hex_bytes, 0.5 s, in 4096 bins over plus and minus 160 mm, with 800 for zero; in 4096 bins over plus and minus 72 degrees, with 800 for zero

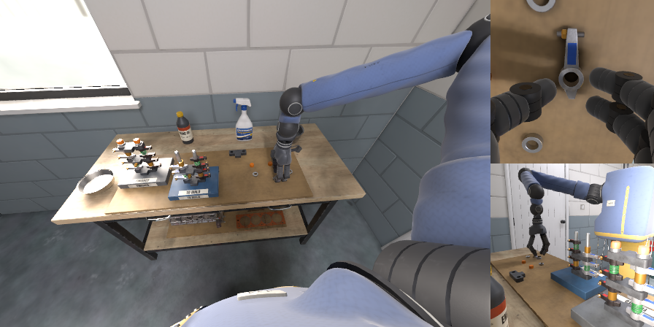R 154 599 516, -1 100 0, 17 0 -98, 29, tips 0 -27 176, 15 25 178, -15 25 178. Base. Head -15 45. Camera 656, 0 72 70, 100 0 0

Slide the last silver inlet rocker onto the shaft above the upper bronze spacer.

8137E18687FC7FB7D4CE9800800800800800800800800800800800800800800
